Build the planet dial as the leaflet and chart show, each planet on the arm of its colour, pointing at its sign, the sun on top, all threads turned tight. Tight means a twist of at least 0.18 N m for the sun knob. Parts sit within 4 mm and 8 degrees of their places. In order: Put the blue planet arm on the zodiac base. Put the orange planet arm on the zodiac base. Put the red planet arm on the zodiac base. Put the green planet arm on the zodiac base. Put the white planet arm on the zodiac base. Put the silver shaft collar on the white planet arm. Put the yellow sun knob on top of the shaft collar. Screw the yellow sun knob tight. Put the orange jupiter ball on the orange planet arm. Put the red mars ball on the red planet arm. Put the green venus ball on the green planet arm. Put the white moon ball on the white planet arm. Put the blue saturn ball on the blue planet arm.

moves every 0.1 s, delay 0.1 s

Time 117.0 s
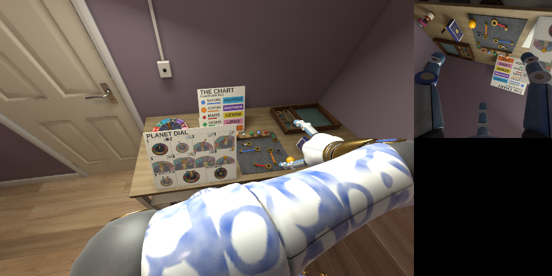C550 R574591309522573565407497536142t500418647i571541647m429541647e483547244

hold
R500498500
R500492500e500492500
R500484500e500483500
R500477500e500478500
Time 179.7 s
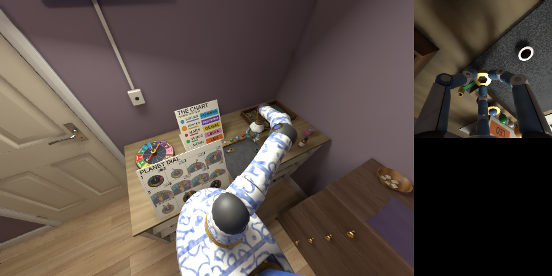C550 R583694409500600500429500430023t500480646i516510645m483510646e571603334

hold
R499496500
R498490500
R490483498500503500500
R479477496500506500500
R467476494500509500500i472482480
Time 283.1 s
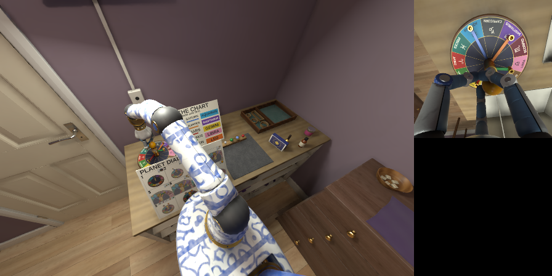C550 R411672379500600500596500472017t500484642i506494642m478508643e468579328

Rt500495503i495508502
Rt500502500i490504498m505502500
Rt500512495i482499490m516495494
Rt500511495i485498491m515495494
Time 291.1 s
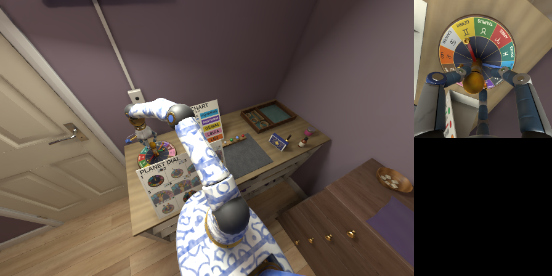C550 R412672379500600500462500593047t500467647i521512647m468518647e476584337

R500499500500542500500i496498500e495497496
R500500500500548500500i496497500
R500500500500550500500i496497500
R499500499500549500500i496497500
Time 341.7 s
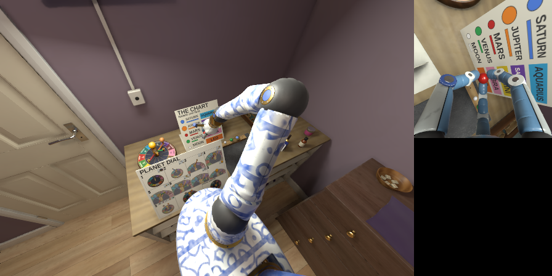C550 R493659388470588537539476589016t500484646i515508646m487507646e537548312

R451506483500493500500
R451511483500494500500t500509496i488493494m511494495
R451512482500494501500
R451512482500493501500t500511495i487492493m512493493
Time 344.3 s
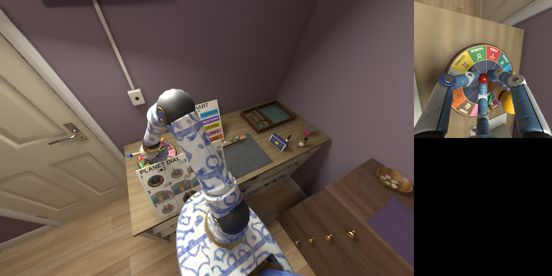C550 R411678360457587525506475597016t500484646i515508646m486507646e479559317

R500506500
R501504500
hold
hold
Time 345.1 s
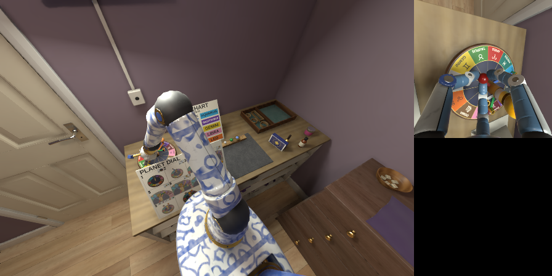C550 R411681360457587525506475597016t500484646i515508646m486507646e477560318

R500505500
R500505500
R500504500t500507497i492495496m507496496
Rt500502499i497498499m503499499
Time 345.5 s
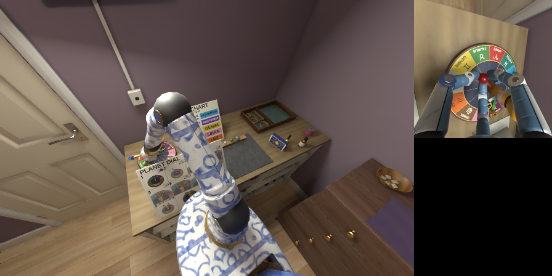C550 R411683360457587525506475597016t500484646i515508646m486507646e476562319

Rt500499500i501500500m499500500
Rt500498500i501500500m499500500
Rt500498500i501501500m498501500
Rt500498500i501501500m498501500
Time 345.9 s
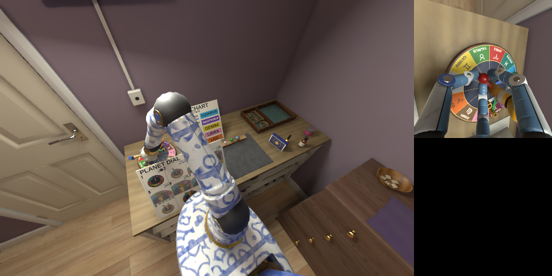C550 R411683360457587525506475597020t500482646i517509647m485508646e476562319

Rt500498500i502501499m497502500
Rt500498500i502501499
Rt500498500i502501500m498502500
hold
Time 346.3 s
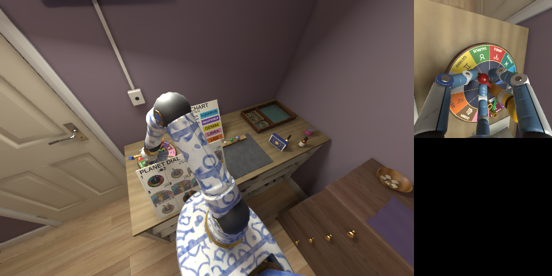C550 R411683360457587525506475597025t500480646i518510646m482510646e476562319

hold
Ri500501500
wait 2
R502497499
R504492498
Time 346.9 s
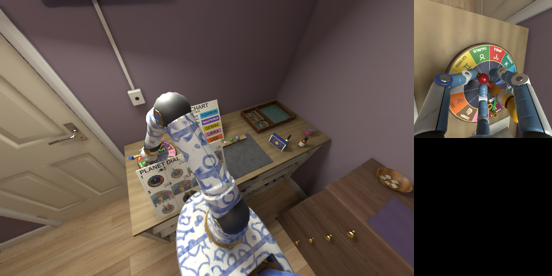C550 R411683360457587525506475597027t500479646i519511646m482511646e476562319

R509484496
R514478497
R523474502500502499500
R530472508500505499500t500499500i501500500m499501500
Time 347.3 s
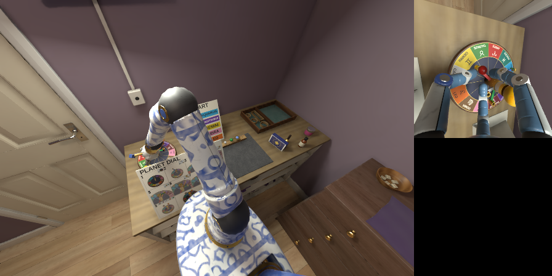C550 R415676359457587526506475597027t500479646i519511646m482511646e481557317

R536474516499507499500
R541477522499508499500
R543479526499509499500e536489499
R542479526500509499500e535491498
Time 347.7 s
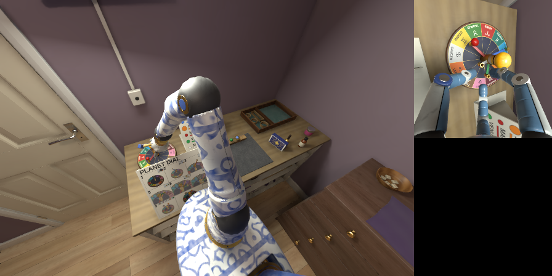C550 R434664368462587530518475595029t500478646i520511646m481512646e498548313

R542479526500509499500e532492496
R543479526500509499500
R543479526500509499500
R542479526500509500500
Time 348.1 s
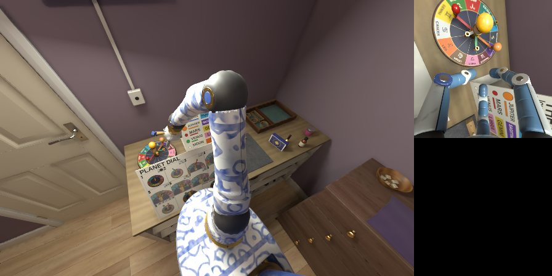C550 R450656377466588534529475592029t500478646i520511647m481512646e508545312

R542479526501509500500
R542479525501509500500
R542483523501509500500
R543489521501509500500t500499500i501501500m499500500
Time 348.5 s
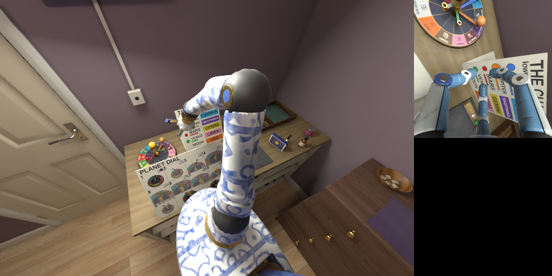C550 R470647389471587540542474587029t500478646i520511647m481512646e520543307

R544501517501509500500
R545514512501509499500
R545524508501509500500
R544528505502509500500
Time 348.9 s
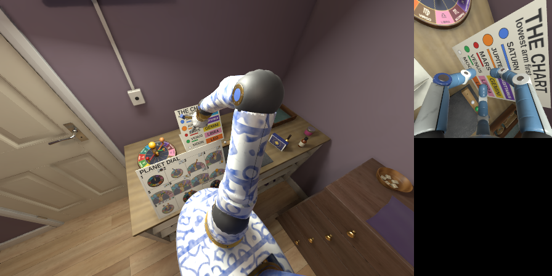C550 R487650394476587544551473581031t500477646i520512647m480512646e524543308

R545529504502509500500
R545529504502509500500
R546529505502509501500
R545529505502509501500
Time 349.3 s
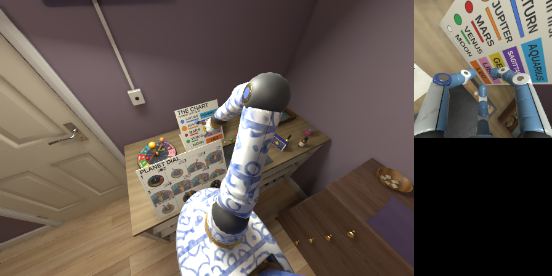C550 R508664396482585549563472572031t500477646i521512647m480512646e533548314

R545529504502510501500
R545529504502510501500
R546529505502509501500
R545529505503508501500t500499500
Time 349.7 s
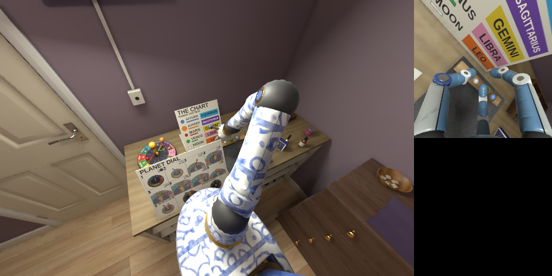C550 R525675398486584553572472564031t500477646i521512647m480512646e541554319

R543528504503508501500e525522511
R540525503503508501500
R530519503502506501500
R520513502501504500500
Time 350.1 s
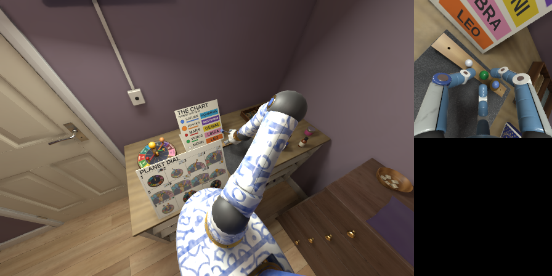C550 R543686399491581557579471554032t500476646i521512647m480512646e553563323

R510506501
R502501500501501500500
hold
hold
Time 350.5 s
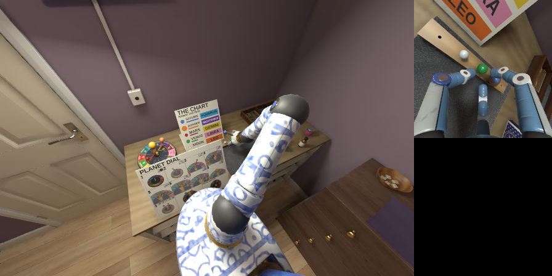C550 R546688400492581558580470552032t500476646i521512647m480512646e556566324

hold
R498504503
R497508506
R497512509
R497513510
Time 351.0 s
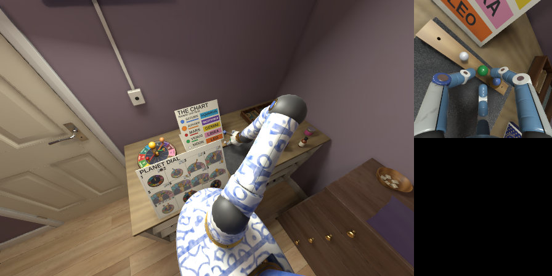C550 R545691401492581558580470552032t500476646i521512647m480512646e556569327

R497511508
R499506506
R500503502
hold
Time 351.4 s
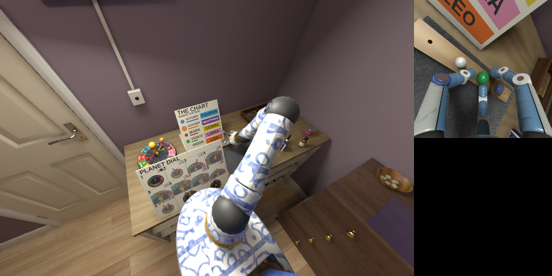C550 R545694404492581558580470552032t500476646i521512647m480512646e555572330

Rt500500501
Rt500501501i498499500m501499501
Rt500504500i496498500m503498500
Rt500505500m504498500
Rt500505500i496497500m505498500
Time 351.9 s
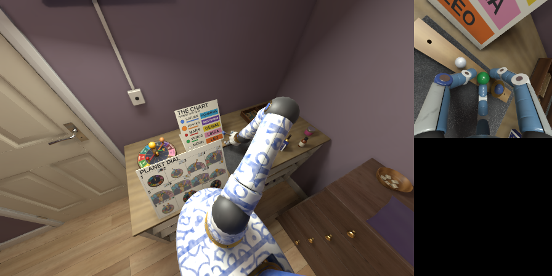C550 R545695404492581558580470552027t500479646i518511647m481510647e555572330

Rt500504500i496497500m504498500
Rt500501500i499499500m501500500
Rt500505497i493496496m506496496
Rt500510495i487493492m512493493
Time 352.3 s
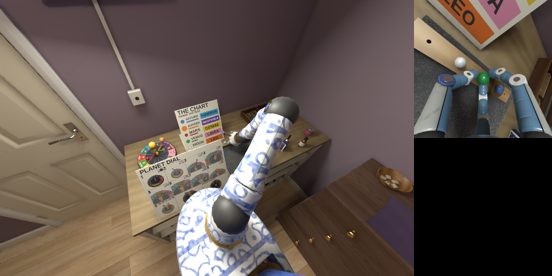C550 R545695404492581558580470552023t500481647i517510647m484510647e555572330

Rt500513494i483490490m516490491
Ri484491491
Ri485491492m515492492
hold
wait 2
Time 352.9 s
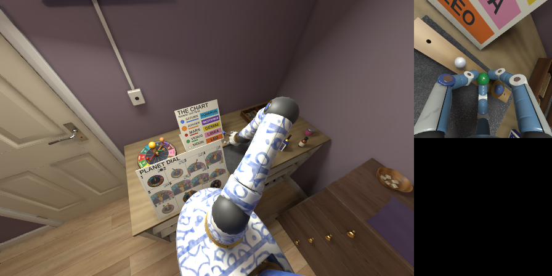C550 R545695404492581558580470552020t500482646i516509646m485509646e555572330

R500499500
R500496500
R500492500
R500487500
R500484500
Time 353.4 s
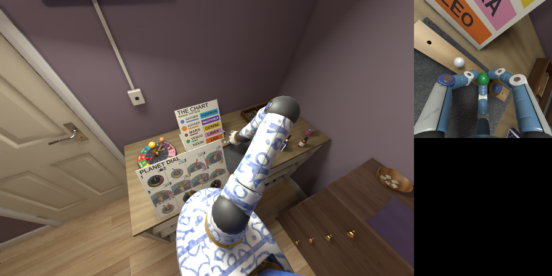C550 R545692404492581559580470552020t500482646i515509646m485509646e555571329

R500486500
R500490499
R500495500
R500498500
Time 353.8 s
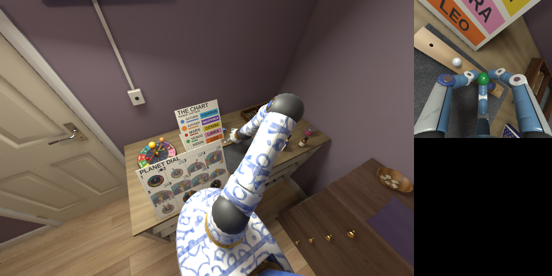C550 R545687404492581559580470552020t500482646i516509646m485509646e554567326

hold
hold
R499492500
R498483500
R494474498499499500500
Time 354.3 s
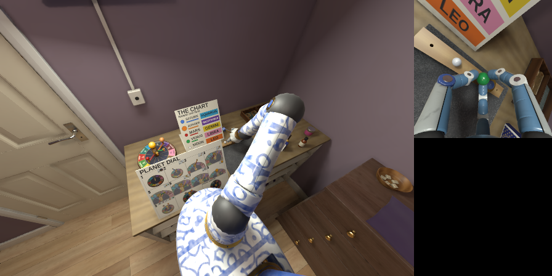C550 R545686404492581558580470552020t500482646i516509646m485509646e554566325

R487469497499497500500
R474473494499494499500
R462480491498491499500
R453486490497489499500
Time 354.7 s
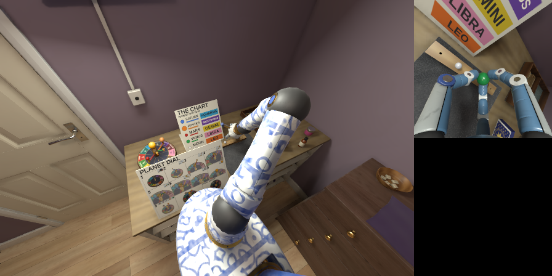C550 R536674402490582557577470557020t500482646i515509646m485509646e547556319

R450489490497489499500
R448491489498488500500
R448491489498488500500
R450490488498488500500
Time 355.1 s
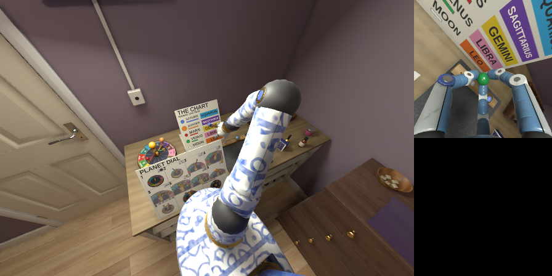C550 R518670399483583552567471568020t500482646i516509646m485509646e541553318

R449490489499488500500
R449491489499488501500
R449494489499488501500
R449498489500488501500
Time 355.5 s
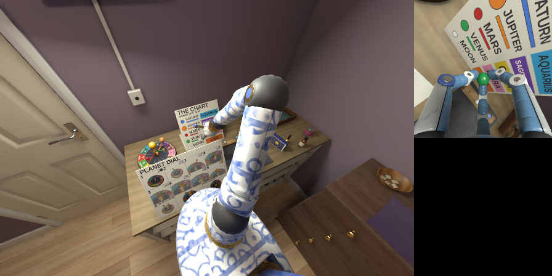C550 R496666394474584547555473579020t500482646i516509646m485509646e533550317

R448502489500488501500
R449506488500488501500
R449508488500488501500
R449508489501489501500
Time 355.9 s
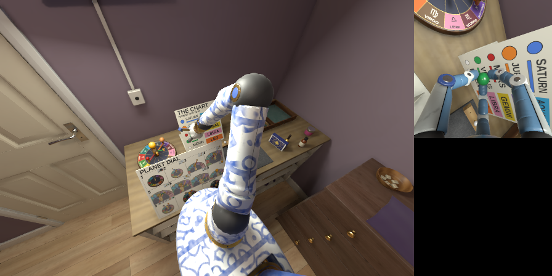C550 R474666389466584542540473587020t500482646i516509646m485509646e524551320

R449508489501489501500
R449508488501488502500
R450508489501488502500
R452508489501489502500
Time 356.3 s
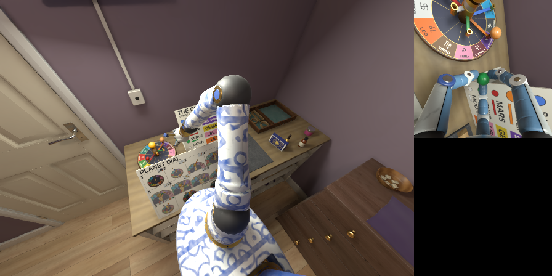C550 R452670385458583536526473593020t500482646i516509646m485509646e514554326

R455507489502490502500
R466505492502492502500
R478503495501495502500
R489501497t500512494i486490492m515491492
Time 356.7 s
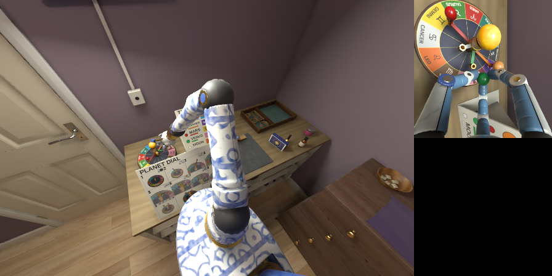C550 R433673381451581531512471595020t500482646i516509646m485509646e504559330

hold
hold
hold
hold
